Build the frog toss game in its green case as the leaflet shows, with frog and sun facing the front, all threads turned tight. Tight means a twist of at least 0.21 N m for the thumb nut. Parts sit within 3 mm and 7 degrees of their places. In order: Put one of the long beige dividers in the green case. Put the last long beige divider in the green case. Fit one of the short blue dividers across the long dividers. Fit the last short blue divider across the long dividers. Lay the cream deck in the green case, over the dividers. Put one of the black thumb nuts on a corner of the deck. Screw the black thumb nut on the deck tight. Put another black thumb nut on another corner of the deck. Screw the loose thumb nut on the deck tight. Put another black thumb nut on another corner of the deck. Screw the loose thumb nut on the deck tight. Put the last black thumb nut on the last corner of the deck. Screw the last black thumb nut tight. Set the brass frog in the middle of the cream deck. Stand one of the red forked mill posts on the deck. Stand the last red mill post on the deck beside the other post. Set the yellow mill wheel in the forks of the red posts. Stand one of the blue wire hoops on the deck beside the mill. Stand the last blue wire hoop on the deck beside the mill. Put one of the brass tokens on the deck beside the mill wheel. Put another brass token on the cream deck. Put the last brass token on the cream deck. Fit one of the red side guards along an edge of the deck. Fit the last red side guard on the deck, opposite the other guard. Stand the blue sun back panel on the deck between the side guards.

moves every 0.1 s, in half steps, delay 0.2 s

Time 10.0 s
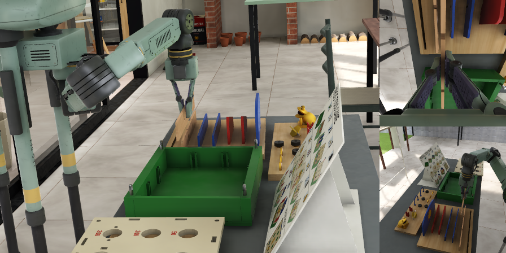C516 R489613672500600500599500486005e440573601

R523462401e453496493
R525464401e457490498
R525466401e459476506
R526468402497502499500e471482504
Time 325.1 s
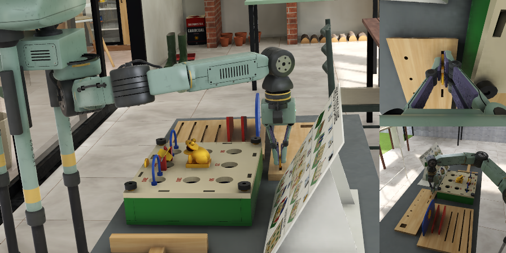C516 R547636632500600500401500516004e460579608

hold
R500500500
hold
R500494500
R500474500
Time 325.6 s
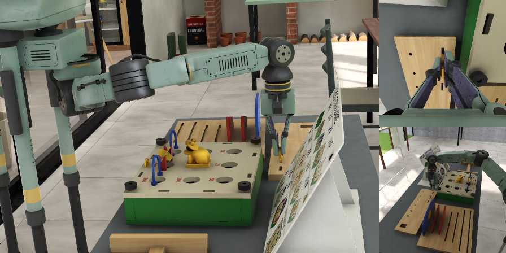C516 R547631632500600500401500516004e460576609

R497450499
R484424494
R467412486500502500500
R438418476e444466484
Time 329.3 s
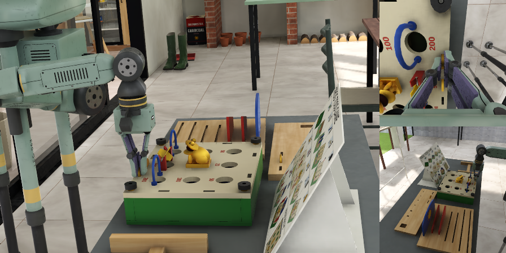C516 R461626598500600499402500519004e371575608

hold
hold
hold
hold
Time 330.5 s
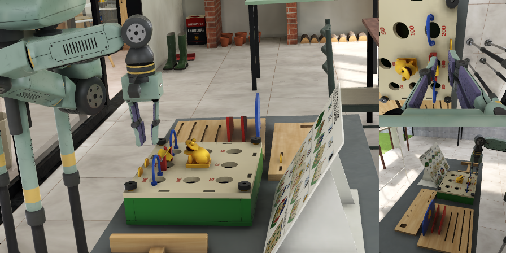C516 R469607603500600499402500519021e379565608

R599504553
R599506552e604500483
R599510553e611518482
R599512553502500499500e610514491
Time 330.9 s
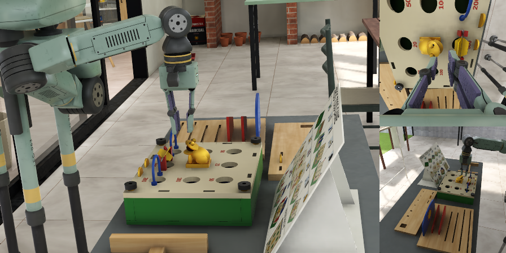C516 R490606614499600499402499518021e400563602

R599512552
R599510553
R599510553
R599512553
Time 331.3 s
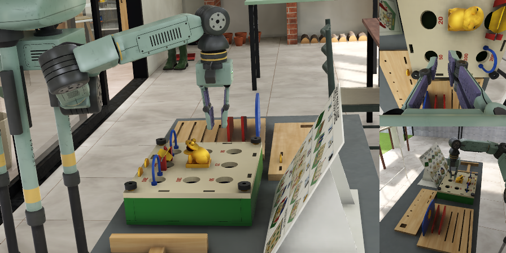C516 R511608625499600500402499518021e424565601

R596518551
R598526550
R595536549
R587550546501498497500
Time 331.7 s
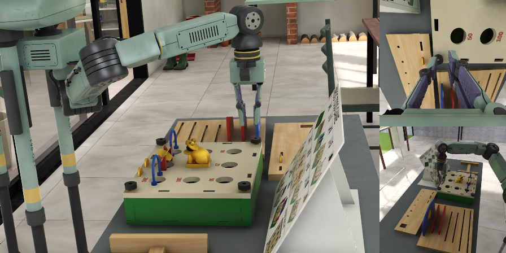C516 R532611637499600500402499518021e446564606

R566572534
R545588521e540550506
R521580508
R504560500
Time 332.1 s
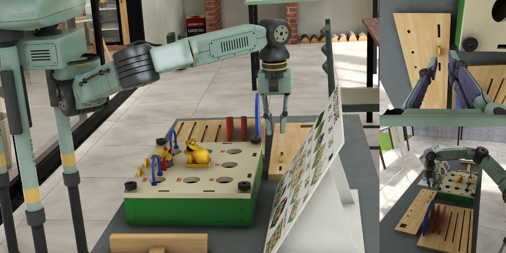C516 R548624645499600500401499517021e463569614

R499530498
R499510498
hold
hold
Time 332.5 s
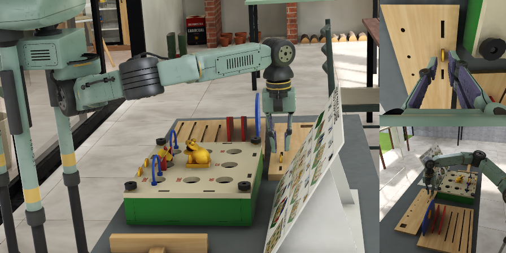C516 R550634646500600500401500517021e466576613

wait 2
R500518500
R498534501
R498536501500498500500
R500526500
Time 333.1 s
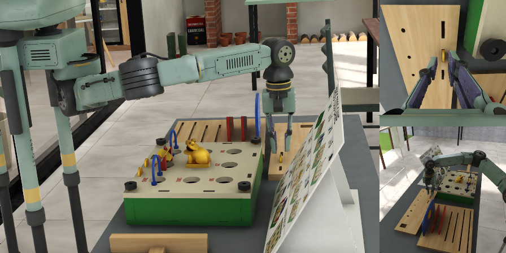C516 R550635646500600500401500517021e466576612

R500514500
hold
hold
R500500500500500500479
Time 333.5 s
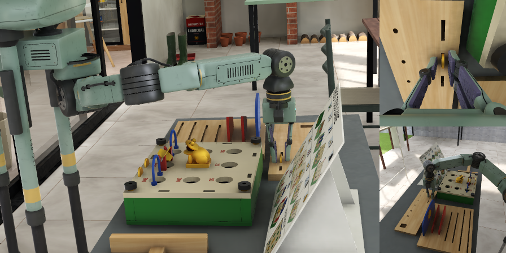C516 R549641646500600500401500516021e466579612

hold
hold
hold
hold
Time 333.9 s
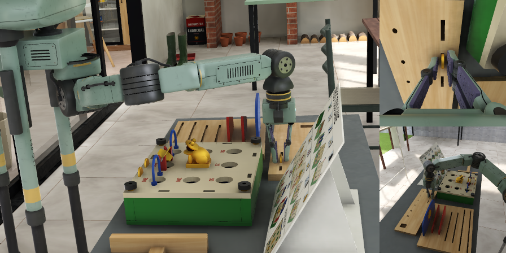C516 R549641646500600500401500516013e466579612

hold
hold
hold
hold
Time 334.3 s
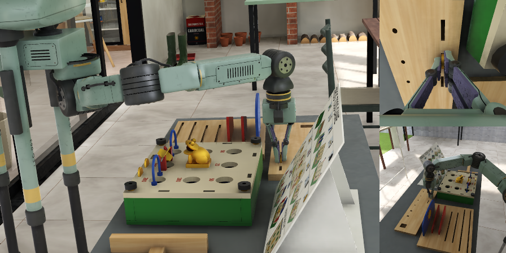C516 R549641646500600500401500516004e466579612

hold
R500480500
R500462500
R500450500
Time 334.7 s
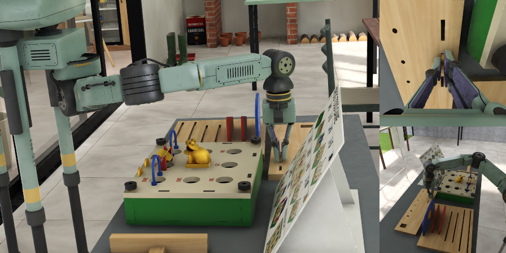C516 R549641646500600500401500516004e466579612

R500454500
R500470500
hold
hold
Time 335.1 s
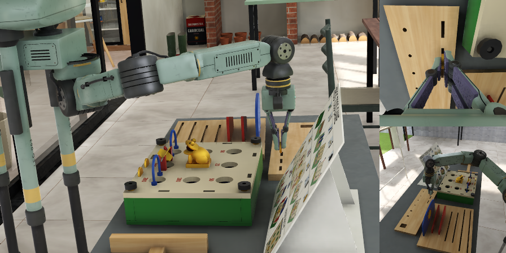C516 R549631646500600500401500516004e465575613

hold
R500516500
R500530500
R500532500
R500524500
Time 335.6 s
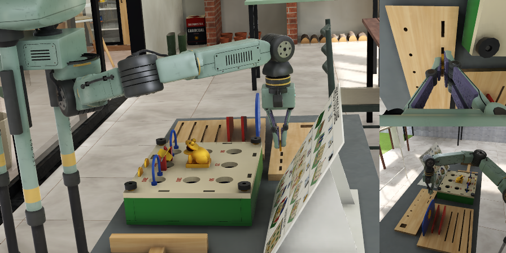C516 R549632646500600500401500516004e465575613

R500518500
R500516500
R500516500
R500514500500500500510
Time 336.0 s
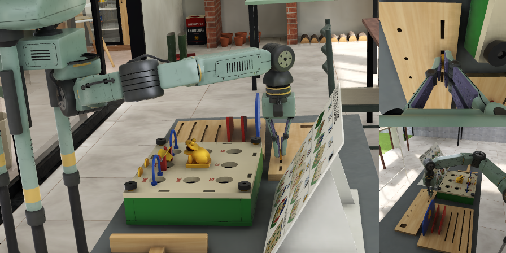C516 R549637646500600500401500516004e466577612

R500510500500500500508
hold
hold
hold
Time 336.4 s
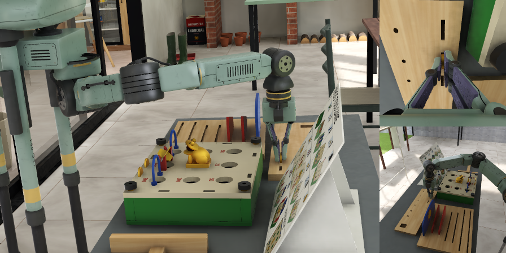C516 R549641646500600500401500516004e466579612

hold
hold
hold
hold
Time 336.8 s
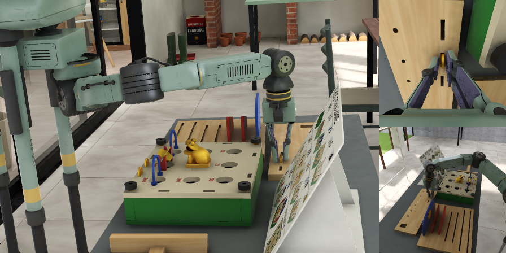C516 R549641646500600500401500516014e466579612

R500502500
R500504500500500500486
hold
hold
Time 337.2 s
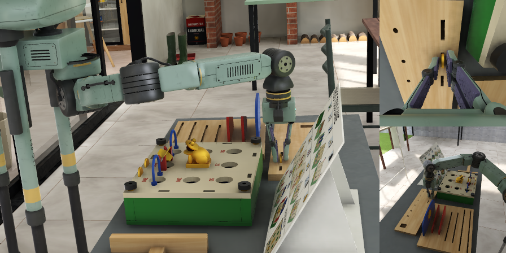C516 R549641646500600500401500516014e466579612

hold
hold
hold
hold
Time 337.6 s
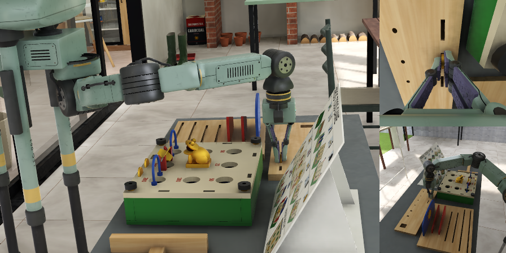C516 R549641646500600500401500516004e466579612

hold
hold
hold
R500480500
R500462500
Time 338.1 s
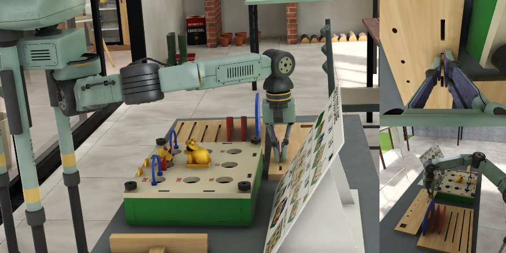C516 R549641646500600500401500516004e466579612

R500450500
R500456500
R500470500
hold
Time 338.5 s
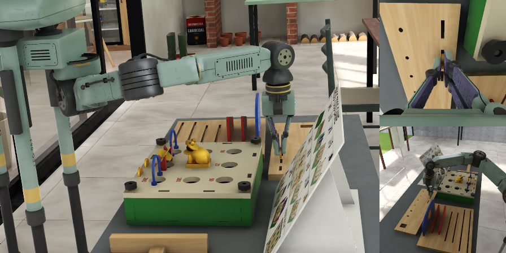C516 R549635646500600500401500516004e465576612

hold
hold
R500476500
R495448498
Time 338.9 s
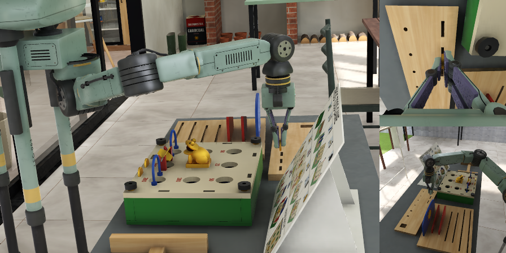C516 R549631646500600500401500516004e465574613

R473426495
R446422487500502500500
R419432482e430468473
R402452479e416478466
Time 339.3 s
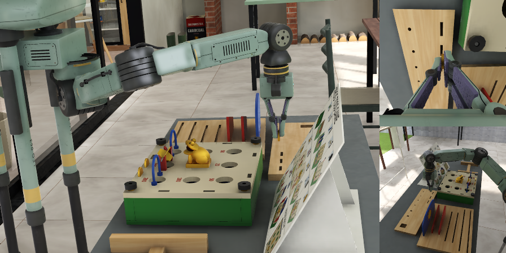C516 R547622646500600500401500516004e463569613

R394468476e406484464
R390474476e402486468
R389480478e399494472
R390486476
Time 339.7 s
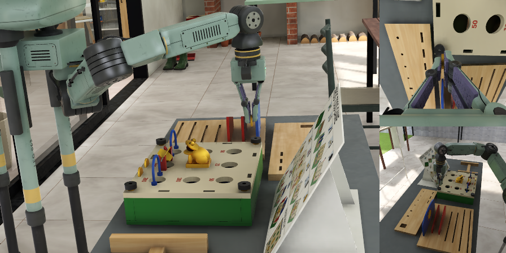C516 R528611641501600500401501517004e445564606

R387486475501502502500
R385486476
R388488477
R388492477e394522498
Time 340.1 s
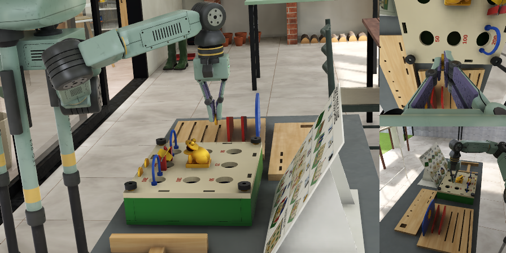C516 R508607637501600500401501517004e423563601

R387502475e393532503
R390514476e391542506
R409540480e398528518
R429566484499502503500e411516526
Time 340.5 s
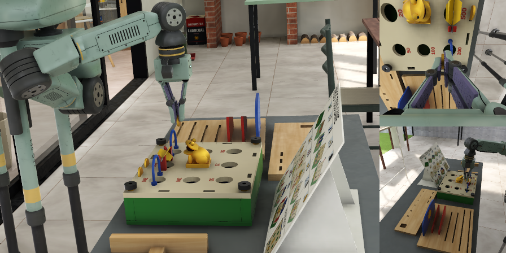C516 R481605631501600500402501518004e399567601

R461570492e446514516
R488554497
R500532500
hold
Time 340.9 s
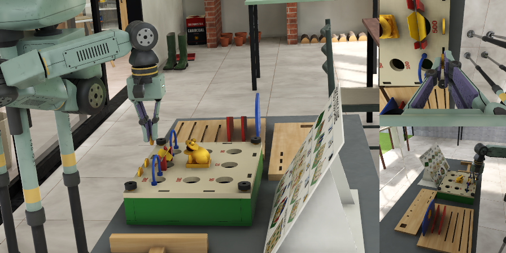C516 R466616628500600500402500519004e381572604

R500500500
hold
hold
hold
R500508500
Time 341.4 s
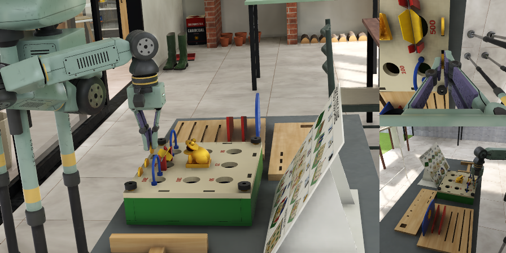C516 R466620628500600500402500519004e380574604

R500516500
R500518500
R500518500
R500516500
R500516500
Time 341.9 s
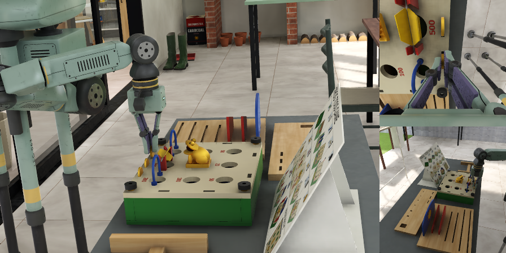C516 R466623628500600500402500519004e380575604

R500510500
hold
hold
R500504500501500502511
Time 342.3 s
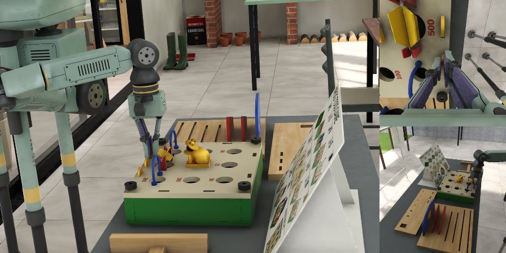C516 R466626628500600500402500519004e380576604

hold
hold
hold
hold
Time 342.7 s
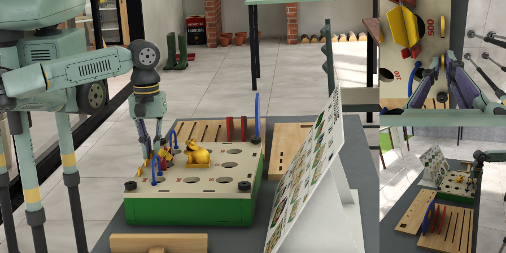C516 R466626628499600500402499519015e380576603

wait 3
R500480500
R501454502499500498507
R506428508499498498500
R514416522
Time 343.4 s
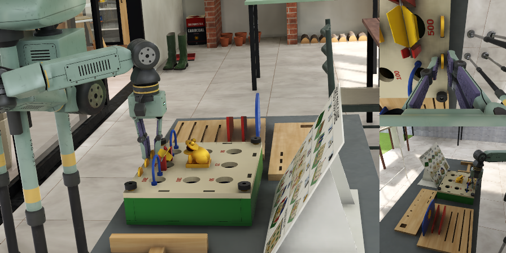C516 R466625628499600500402499519017e380575604

R532428547501498502500
R549456568501498502500e578454493
R559478581e602482477
R562492586502498499500e610490480
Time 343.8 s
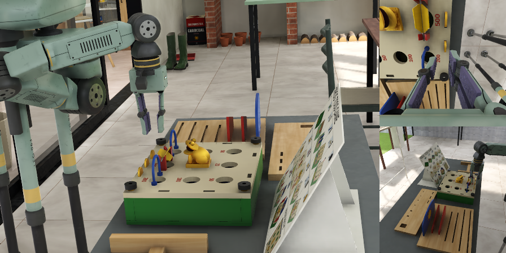C516 R470609633500600500402500518024e386566605

R560504587e618500483
R560510587e615492496
R562512586502498499500e607478513
R562512586e611486517
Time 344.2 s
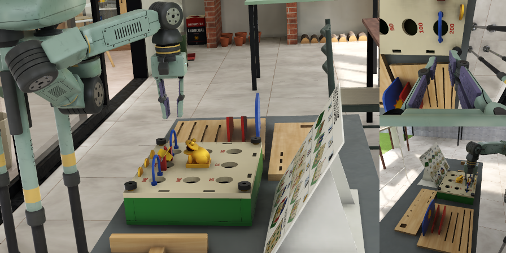C516 R482606651500600500401500516024e409562601

R562510588e619500520
R562512586501498497500e613496530
R562512586e613504536
R562512588e616514541
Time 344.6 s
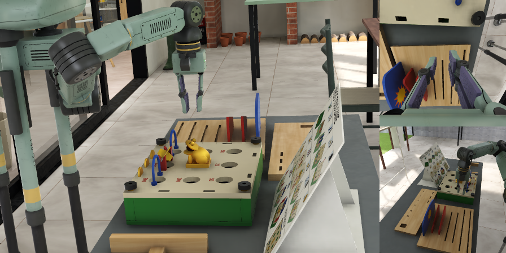C516 R493608667499600500401499515024e433560605

R564514587502498499500e607508552
R563514585e592494561
R560520583e581494562
R553530572499498498500e571502558
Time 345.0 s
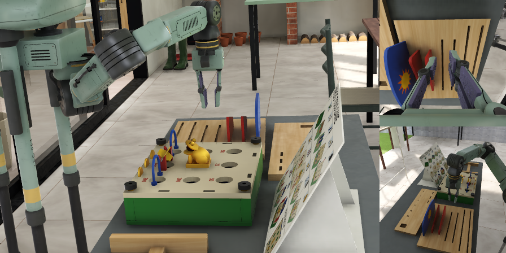C516 R506611685500600500401500514024e457560614

R536538550
R518540525
R507524506
R502510499
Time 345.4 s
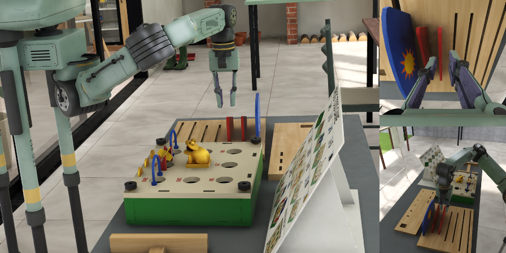C516 R519617703499600499401499513024e472560626

hold
hold
hold
hold
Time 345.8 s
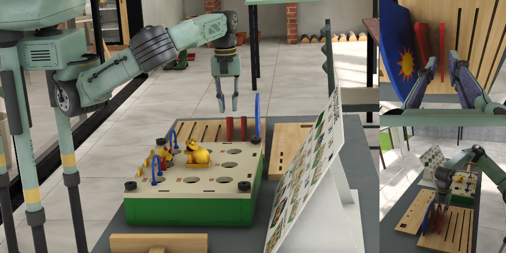C516 R519620704500600500401500513024e473561626

R500520500
R500540500
R500556500
R500558500
